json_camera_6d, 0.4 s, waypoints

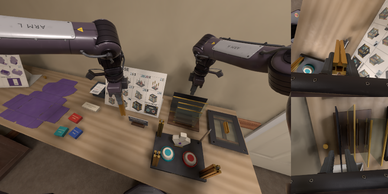R 284 -35 657, -1 71 70, -30 67 -68, 24. L -118 12 511, 0 70 72, -4 -71 70, 24. Base. Head 3 46. Camera 641, 0 -70 -72
{"right": {"position": [0.284, -0.035, 0.657], "rotation": [0.953, 0.222, -0.207, -0.303, 0.666, -0.681], "gripper": 0.024}, "left": {"position": [-0.118, 0.012, 0.511], "rotation": [-0.999, 0.028, -0.024, -0.037, -0.715, 0.698], "gripper": 0.024}, "base": [0.000, 0.000, 0.000], "head": [0.051, 0.797]}

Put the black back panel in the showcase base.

{"right": {"position": [0.283, 0.001, 0.691], "rotation": [0.950, 0.226, -0.215, -0.311, 0.658, -0.686], "gripper": 0.024}, "left": {"position": [-0.118, 0.011, 0.510], "rotation": [-0.999, 0.028, -0.024, -0.037, -0.715, 0.698], "gripper": 0.015}, "base": [0.000, 0.000, 0.000], "head": [0.054, 0.797]}
